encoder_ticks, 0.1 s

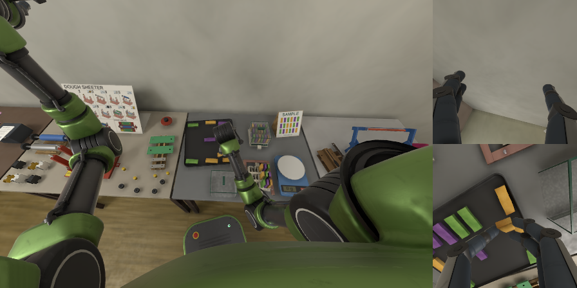R joints -14 3 122 -25 -96 -143, 485 -157 97, -4 5 -100, -85 53 6, 19, tips 0 -19 145, 12 20 147, -12 14 145. L joints 11 63 114 -4 -110 -7, 714 346 728, 94 17 28, 26 16 -95, 126, tips 0 75 145, 12 -74 147, -12 -74 147. Torso joints 589. Base. Head -14 57. Camera 103 -16 781, 53 -13 -84, -24 -97 0
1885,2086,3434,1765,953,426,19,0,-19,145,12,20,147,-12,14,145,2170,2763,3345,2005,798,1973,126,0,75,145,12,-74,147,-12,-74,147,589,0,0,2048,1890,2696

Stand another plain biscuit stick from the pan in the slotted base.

1844,2002,3529,1637,887,343,4,0,-14,143,12,12,145,-12,13,145,2170,2763,3345,2005,798,1973,126,0,75,145,12,-74,147,-12,-74,147,589,0,0,2048,1892,2696
